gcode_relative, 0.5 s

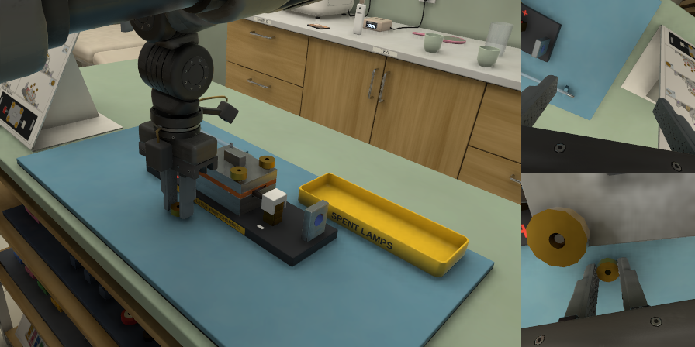R 512 -182 879, 0 0 -100, -13 -99 0, 23. L 626 70 1098, 0 0 -100, 0 100 0, 110. Camera 50 -554 1258, 78 40 -48, 49 -87 7

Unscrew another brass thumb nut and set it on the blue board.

T1 G91 G1 X-0.4 Y0.5 Z4.7 A0.2 B-0.2 C0.0 S38.4
